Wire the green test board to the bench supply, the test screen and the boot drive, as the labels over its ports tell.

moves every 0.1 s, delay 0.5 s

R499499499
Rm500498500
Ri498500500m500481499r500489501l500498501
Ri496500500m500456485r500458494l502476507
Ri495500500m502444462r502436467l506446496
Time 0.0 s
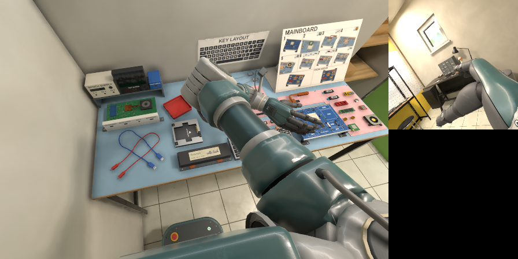C560 R597621338599516495501463407096t515488623i521606624m504606625r487607622l472604602e509571318 E489559

Rm502457456r503448447l507438468
Ri498500500m502481467r502476454l504461454
Rr501496475l501488464
Rm500499493r500500493l500500483
Rm500500496
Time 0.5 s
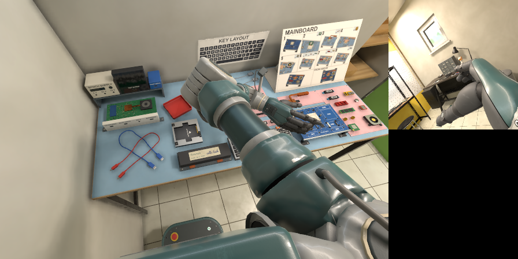C560 R597621338599516495501463407087t515488623i518605624m504574618r487579621l473591608e509571318 E489559

R500499498r500500498l501500496
R501498498500500499500
R502496497500499497500
R504494497500498495500
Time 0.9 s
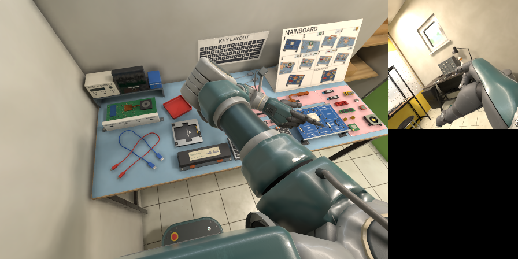C560 R597621338599516495501463407072t515488623i516605624m506544578r490540569l478539564e509571318 E489559

R506492496499498494500
R508490496498497492500e504505500
R510488496498496490500e506506501
R511485496498496489500e505508500
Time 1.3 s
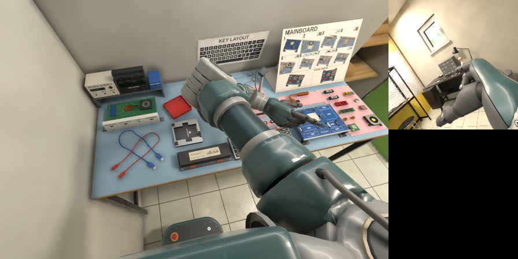C560 R597620338599515495501462407072t515488623i516605624m506544575r490540566l479539559e509572318 E489559

R512483495498495487500e503511498
R512481496498493485500e504511498
R512479496497492484500e504512498
R512477497496491483500e505513498
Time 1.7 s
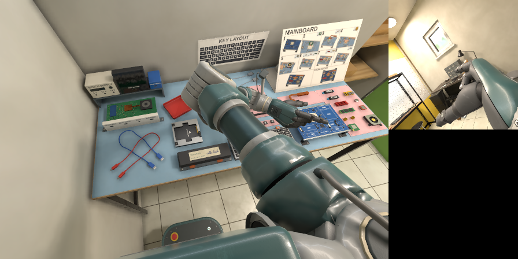C560 R600617337600504499501461408072t515488623i516605624m506544575r490540566l479539559e509573318 E489559

R511476498495490483500e505514497
R510474499494489482500e505515496
R509473500493487481500e506516496
R507473502492486481500e507518495
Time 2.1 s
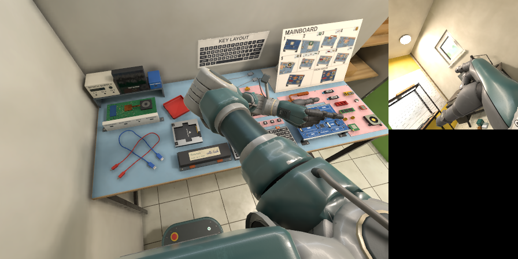C560 R606607336598482509501457410072t515488623i516605624m506544575r490540566l479539559e510578317 E489559

R505474504490484481500e508519494
R503475506489483481500e508520493
R501476507487481482500e509521493
R499478509485480482500e510521492
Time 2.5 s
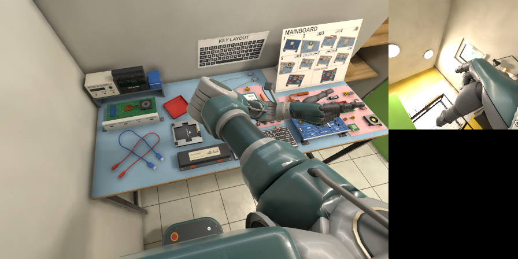C560 R610597337589462524502451413072t515488623i516605624m506544575r490540566l479539559e511582316 E489559

R496481510483480483500e511522491
R494485511481480485500e511523489
R493489512479479487500e512523488
R492494512477480489500e513523487
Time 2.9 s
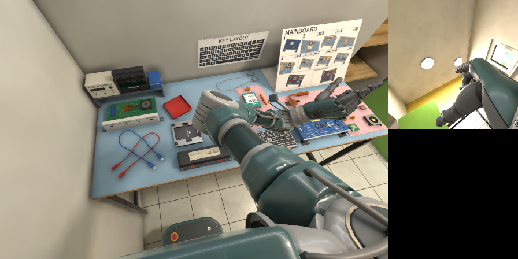C560 R612585341563444554507435424072t515488623i516605624m506544575r490540566l479539559e514592313 E489559

R491499511474481491500e513523485
R491504510472483494500e513524484
R492508507470485496500e514524483
R493513505469487498500
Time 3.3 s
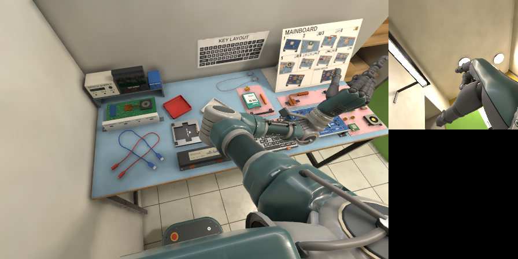C560 R609579347534450580510417444072t515488623i516605624m506544575r490540566l479539559e517599310 E489559

R495515501468491499500
R498518498467495501500e517522477
R500519494466499502500e518523475
R503517489467503502500e520522473
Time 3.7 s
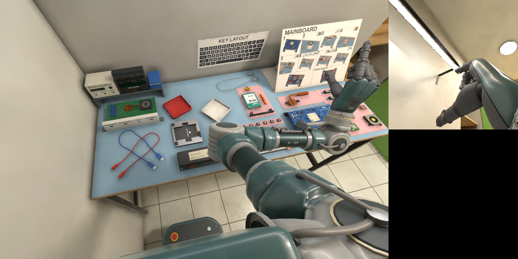C560 R604581353505483598509402483072t515488623i516605624m506544575r490540566l479539559e522608304 E489559

R506514485468507501500e523521471
R508509483470511498500e530521467
R508503485472512493500e539520463
R503496491476508487500e549516461
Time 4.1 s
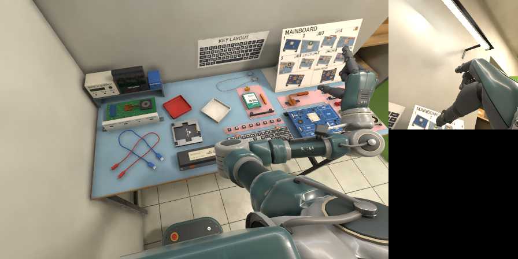C559 R602592353494537593508408538072t515488623i516605624m506544575r490540566l479539559e530621292 E489559

R495493499479502481500e556509461
R485497508481494477500e560502462
R476505514480487476500e563493464
R471516515479483475500e563485467
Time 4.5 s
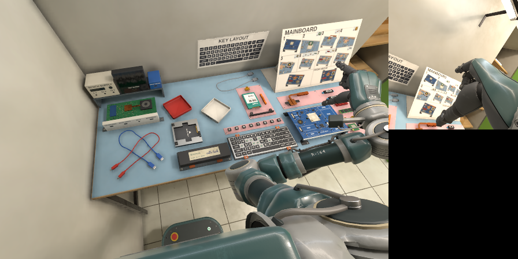C559 R606598347504571571513429570072t515488623i516605624m506544575r490540566l479539559e538627283 E489559

R467524513479479474500e561479472
R464529512480475473500e557473480
R463529514482471471500e552467490
R463526517485466469500e547463501
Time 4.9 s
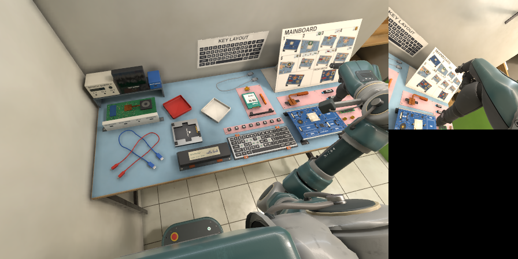C559 R602598348530585544490457590072t515488623i516605624m506544575r490540566l479539559e568631263 E489559

R462519521489460468500e542460511
R463511524494456468500e536458518
R467503527498454468500e532455521
R473499526500454468500e528452522
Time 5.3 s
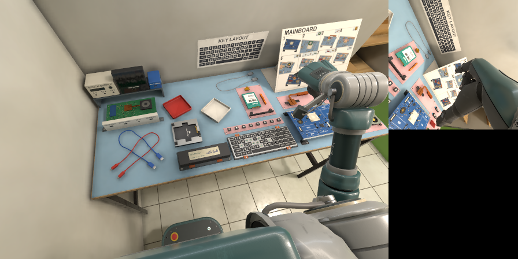C559 R589610353552579534449497586072t515488623i516605624m506544575r490540566l479539559e592620255 E489559

R481498523501456469500e525450519
R490499519502459471500e523449513
R498500514502463474500e520448509
R502501507503466479500e518449501
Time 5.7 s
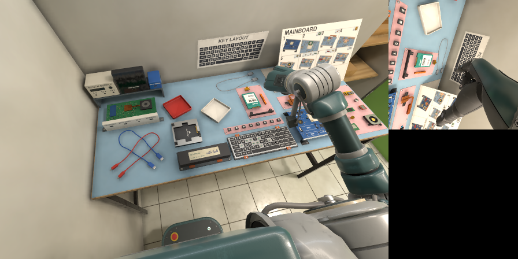C559 R576615362558559556419534549072t515488623i516605624m506544575r490540566l479539559e604607259 E489559

R503502501503468485500e515451496
R499501495503472493500
R493497492505477501500
R488493492507483508500
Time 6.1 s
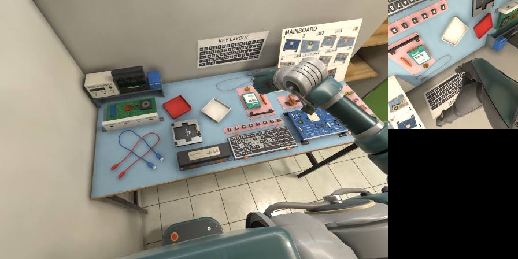C560 R569615373531535588432573496072t515488623i516605624m506544575r490540566l479539559e617581268 E489559

R487487495508489512500
R487483498509495513500
R490481501509499514500
R493480504510503514500
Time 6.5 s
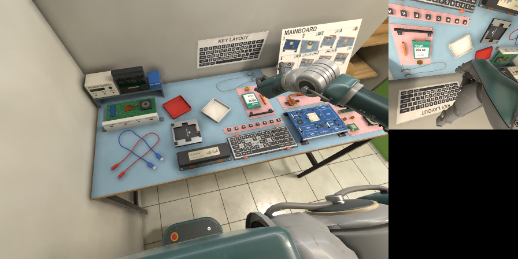C559 R568616373501528596447582476072t515488623i516605624m506544575r490540566l479539559e621567267 E489559

R499479508511509515500
R503479511511514517500e500494503
R509480513510518519500
R515482513509522522500
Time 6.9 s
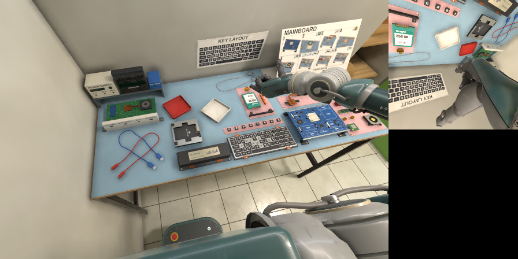C559 R564610371484515598437575478072t515488623i516605624m506544575r490540566l479539559e623554265 E489559

R519483511509524527500
R521486507508525531500
R522488504508525536500
R522491501510524540500e499539493
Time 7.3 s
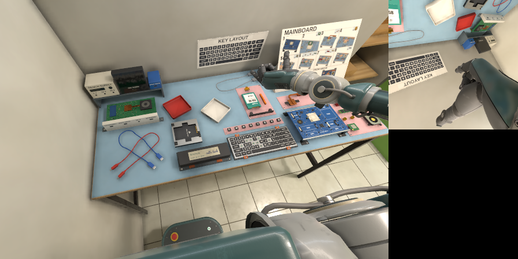C559 R566601376498498600420560500072t515488623i516605624m506544575r490540566l479539559e623548265 E489559

R521493498512522542500
R521495494513520542500e494545491
R519497491514519542500e491543493
R517500489515518540500e489541494
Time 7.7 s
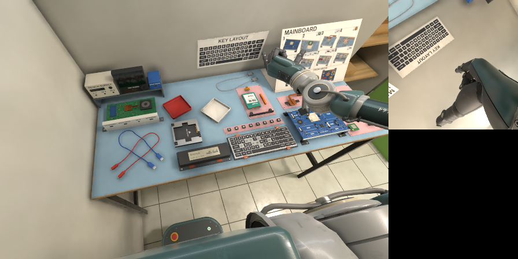C559 R578594380540495592410514540072t515488623i516605624m506544575r490540566l479539559e623557264 E489559

R516502488516516537500e487539495
R515504487516516535500e486537495
R514507485515515533500e485534496
R512509484515515531500e485530497
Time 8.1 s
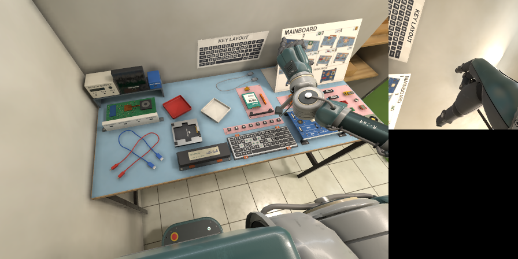C559 R588593378563515576436454562072t515488623i516605624m506544575r490540566l479539559e621576261 E489559

R511511484514514528500e484528497
R510512484513514525500e484526497
R509514484512514523500e484524498
R507514484511514521500e484522498
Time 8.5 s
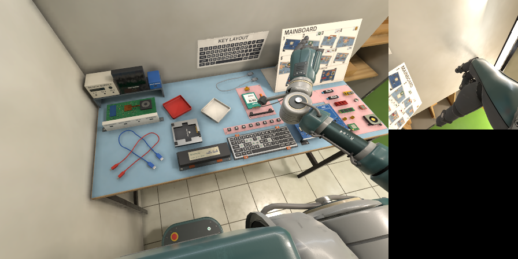C559 R595596373567535566486419557072t515488623i516605624m506544575r490540566l479539559e615591259 E489559

R505515484510513519500e485519498
R504514484509512516500e486517498
R504514485508511514500e487515498
R503513487507510513500e488514498
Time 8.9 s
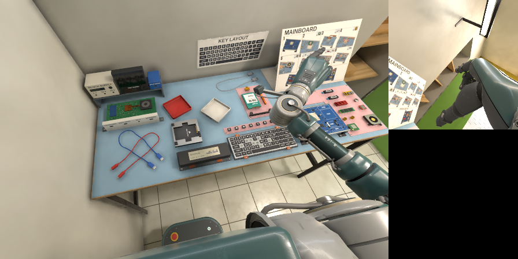C559 R600602366564548560530413539072t515488623i516605624m506544575r490540566l479539559e608602258 E489559

R501512488506509511500e489512499
R500511489505508509500e490510499
R500509490504507508500e492508499
R500508491503506506500e493506499
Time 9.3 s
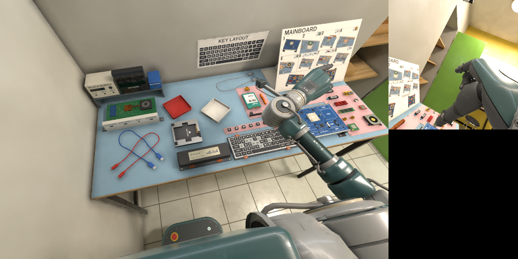C559 R602608360561556557554419522072t515488623i516605624m506544575r490540566l479539559e604608257 E489559

R499506493503505505500e495505499
R499504494502504503500
R499502496501502502500
hold
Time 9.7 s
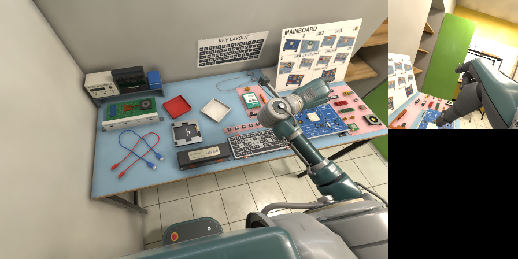C559 R602614356559560554568427508072t515488623i516605624m506544575r490540566l479539559e599614256 E489559

hold
hold
hold
hold
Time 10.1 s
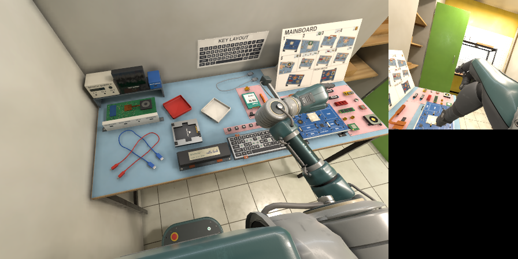C559 R603616353558563552573432500072t515488623i516605624m506544575r490540566l479539559e596616256 E489559

R498499498
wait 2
R498499498
R495501497500498501500t500506501i499495501
R489505495500495503500t500511501i499489501
R481509492500490505500t500512501i500489501
R475512490500486506500t500511499i500488496e507496479
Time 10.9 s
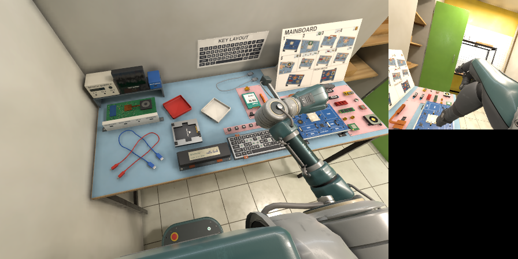C559 R602616353558563552573432500072t515488623i516605624m506544575r490540566l479539559e596616256 E489559

R471515488499484507500t500510494i500487488e509494476
R469516488498483508500t500512487i501486483e509493477
R468517489498482508500t500511484i501489487e509492478
R468517489498482507500t501510487i502490493e510490479
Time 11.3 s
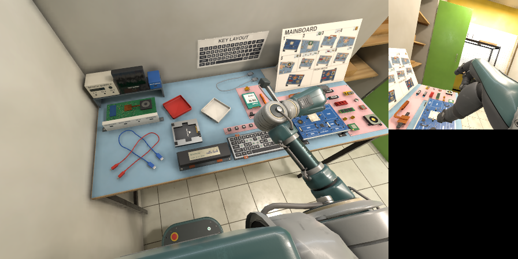C559 R599618352553564555575434504060t515496624i515597625m506544575r490540566l479539559e596617254 E489559

R468517489497483507500t501511493i501490498e511488482
R468516489496483507500t501510498i501495500
R468516490496482507500t501510499i500495500
R469517490495482507500t500503500i500499500
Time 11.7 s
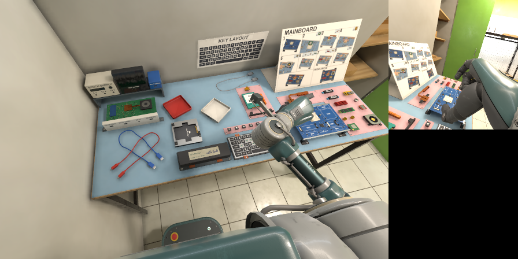C559 R586625348532570564579443524036t516511616i516579611m506544575r490540566l479539559e599615245 E489559

R469517491495483507500t500501498i501493497m500500498r500500499l500500499e512485494
R468517491495483507500t499495500i500498500m500500499r500501500l500500501e513485499
R467517491494482506500t500501500i500498500l500500501
R468517491494482505500t501503501m500500501
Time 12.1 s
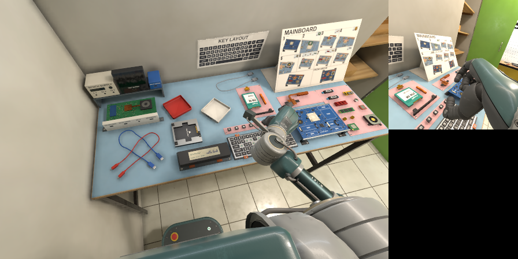C559 R570633343504576565574454549018t517524607i517570608m506544575r490540566l479539559e604610236 E489559

R468517491494482505500
R468517491493483505500t501505498i501494498r500500499l501500499e509488511
R468517492493483504500t501513495i503486494m500500497r500500497l501500497
R468517492493482503500t500502500i500498500m501500500r500499500l500500499
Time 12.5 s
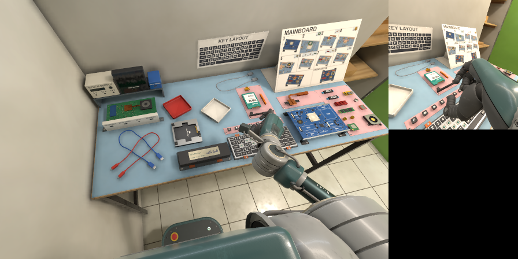C559 R558640339484580558565464567016t516524606i518566607m506544573r490540566l478539559e607606235 E489559

R467517492492482503500t500497502i499505503m500500501l500500501
R468517492492483503500i498509504r500500502
R469516493492484503500
R471515493493485502500
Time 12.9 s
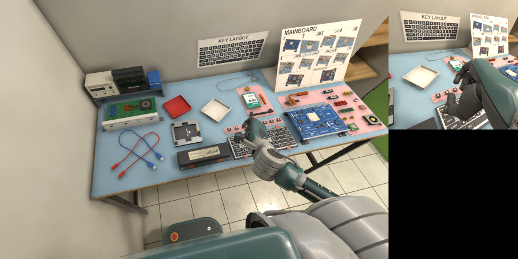C559 R544648335465583544548476584010t518529606i518563606m506544574r490541566l479539560e610602238 E489559

R477511494495488501500
R485507496496492501500
R493503497498496500500
hold
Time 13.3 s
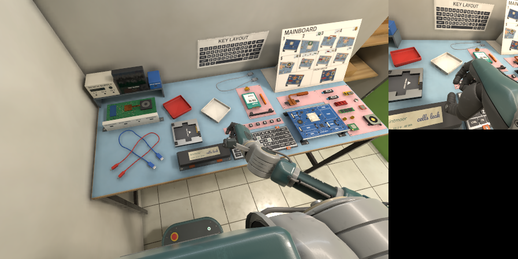C559 R528656330451585521523489597011t518529606i518565608m506543574r490540566l479539560e611601247 E489559

hold
hold
hold
B500500505
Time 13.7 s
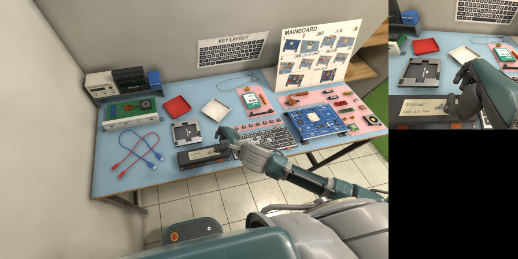C559 R521660328448585510511495599012t518528607i518566608m506544574r490540566l479539560e610601252 E489559

B501501515
B502502527
B502503538
B503504548
B503505556
B504505563
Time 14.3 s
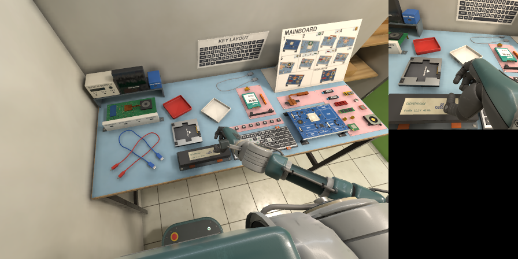C559 R521660328449585510510495599012t518528607i518566608m506544574r490540566l479539560e610601254 E489559

B504505570
B504506575
B504507578
B504507580
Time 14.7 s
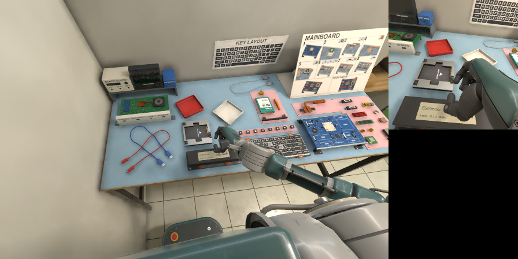C559 R521660328449585510510495599012t518528607i518566608m506544574r490540566l479539560e609601255 E489559

B504506581
B504506580
B504506577
B504506572
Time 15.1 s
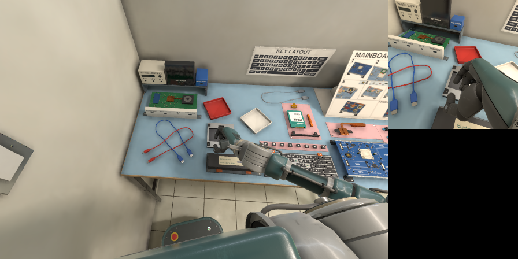C559 R521660328449585509510495599012t518528607i518566608m506544574r490540566l479539560e608601256 E489559

B504505567
B503505560
B503504551
B502503542
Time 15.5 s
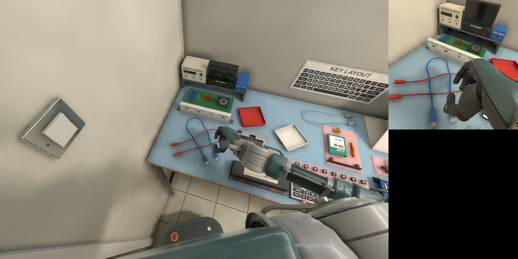C559 R521660328449585509510495599012t518528607i518566608m506544574r490540566l479539560e610601253 E489559

B502502532
B501502522
B501501510
hold
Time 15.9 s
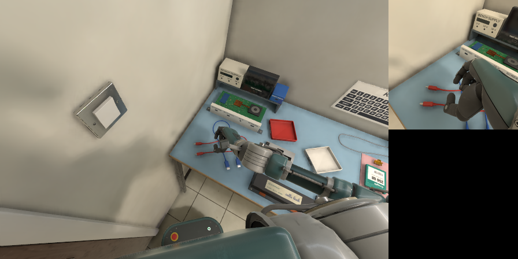C559 R521660328449585509510495599012t518528607i518566608m506544574r490540566l479539560e610601252 E489559

hold
hold
hold
hold
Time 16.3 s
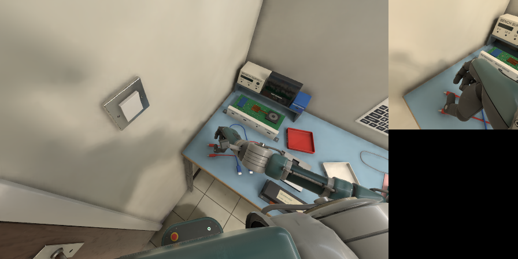C559 R521660328449585509510495599012t518528607i518566608m506544574r490540566l479539560e610601253 E489559

E496499
E476497
E445493
E414489
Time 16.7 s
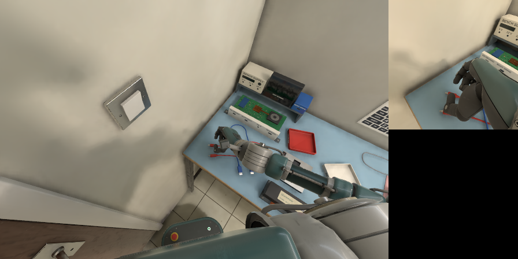C559 R521660328449585510510495599012t518528607i518566608m506544574r490540566l479539560e610601253 E489559

E398487
E403488
E429491
hold
hold
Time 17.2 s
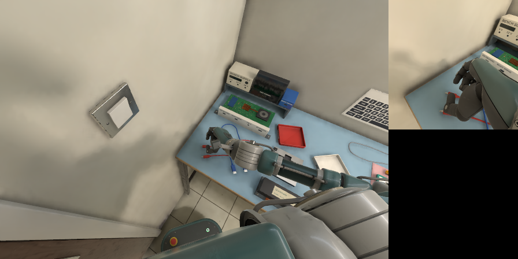C559 R509660329448585503497495600012t518528607i518566608m506544574r490540566l479539560e607602266 E481558

hold
hold
hold
hold
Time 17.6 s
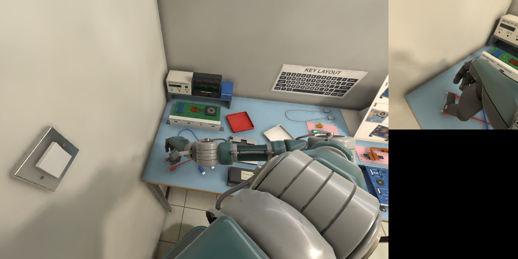C556 R471661324451585483459495591012t518528607i518566608m506544574r490540566l479539560e586602303 E459555

R500500499
R501503498
R502506498
R504510497
R505513496
R504512496500500501500
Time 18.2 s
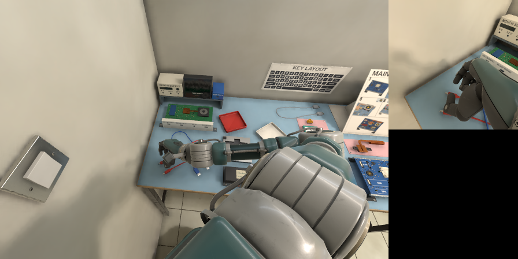C556 R469661323451585482457495590012t518528607i518566608m506544574r490540566l479539560e584603304 E458555

R503509497
hold
hold
R500500499
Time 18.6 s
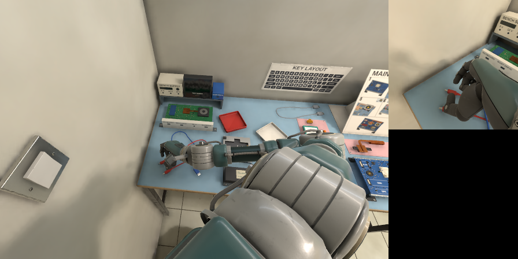C556 R471665322451585482457495590012t518528607i518566608m506544574r490540566l479539560e585604302 E458555

hold
hold
hold
hold
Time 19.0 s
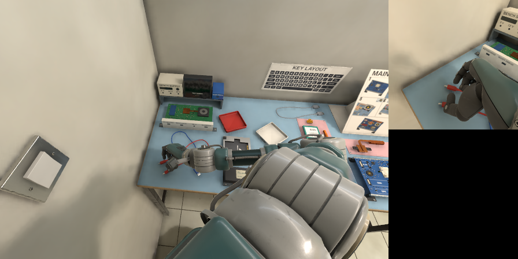C556 R472668322450585482457495590012t518528607i518566608m506544574r490540566l479539560e585605301 E458555

R500500499
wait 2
R497504503499497500500
R494510506499494500500
R491516512499490501500
R490520513499488501500
R491519513500489501500
R493517509500492501500
R497515504500496500500
R499514500
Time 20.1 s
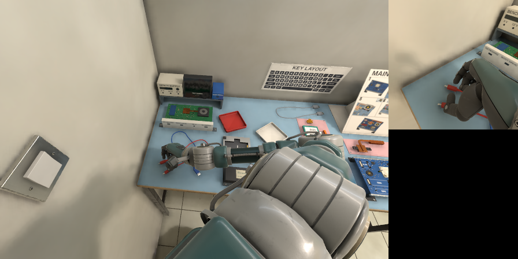C556 R470671324451584478452496588012t518528607i518566608m506544574r490540566l479539560e582604305 E458555

R500511498500500500500
R500510497t499500500
hold
hold
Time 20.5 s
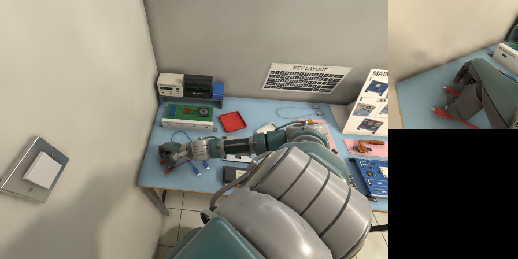C556 R467678328454584470441496580012t518528607i518566608m506544574r490540566l479539560e578603311 E458555

R500502499
hold
hold
Rt499502501i500497500
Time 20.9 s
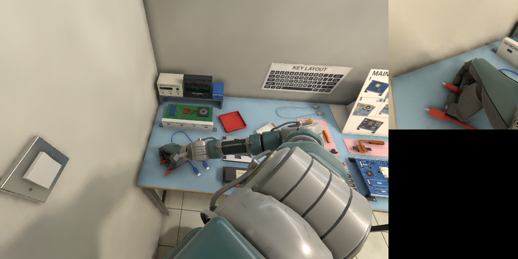C556 R467683328454583469440496580011t518529606i518566608m506544574r490540566l479539560e575605311 E458555

R500501499t499504501i500495500
hold
Ri501495500
Rt499503500i501495500
Ri501495500
Rt499503500i500494500
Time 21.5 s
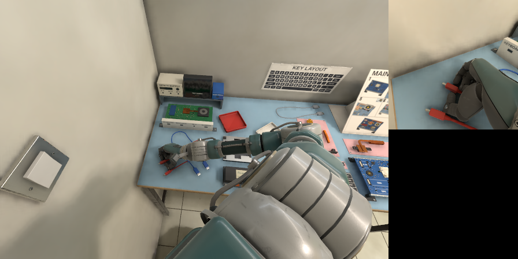C556 R467683328454584470440496580009t518529606i518564608m506543574r490540566l479539560e575605311 E458555

Rt499503500i500497499
Rt499500499r500500499
Rt500503498i501496497m500500498r500500498l500500498
Rt499505497i501494496m500500497r500500497
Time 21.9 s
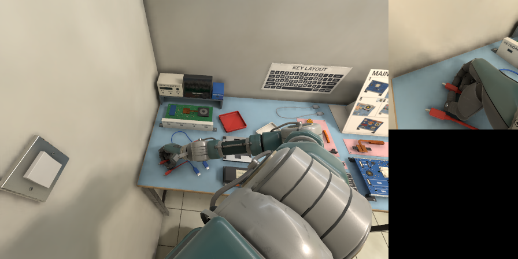C556 R467683328454584470440496580004t518532606i519559608m506543574r490540566l479539560e576605311 E458555

Rt500505498m500500497r500500497l501500497
R500500499t499506498i501493497m500500497r500500497
R500496499m500500497r500500497l501501497
R500491499m500500497r500500497
